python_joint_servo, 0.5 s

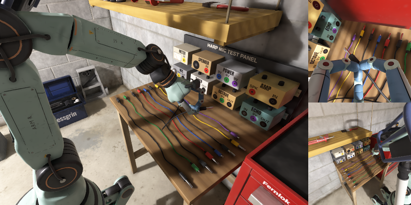R joints -2 -15 120 -47 38 -132, 465 -97 138, 49 -43 -76, -81 9 -58, 2, tips 0 -9 130, 9 2 133, -9 2 133. Torso joints 8. Base. Camera 96 -428 535, 40 70 -60, 84 -53 -6
arm.servo_j([-0.036, -0.255, 2.102, -0.826, 0.658, -2.306])
arm.gripper.move(0.002)
arm.move_thumb(0.000, -0.009, 0.130)
arm.move_index(0.009, 0.002, 0.133)
arm.move_middle(-0.009, 0.002, 0.133)
torso.move(0.008)
base.move(0.000, 0.000, 0.000)

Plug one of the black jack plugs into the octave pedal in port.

arm.servo_j([-0.220, 0.008, 1.977, -1.135, 0.614, -2.206])
arm.gripper.move(0.000)
arm.move_thumb(0.000, -0.006, 0.129)
arm.move_index(-0.003, -0.002, 0.125)
arm.move_middle(0.003, -0.002, 0.125)
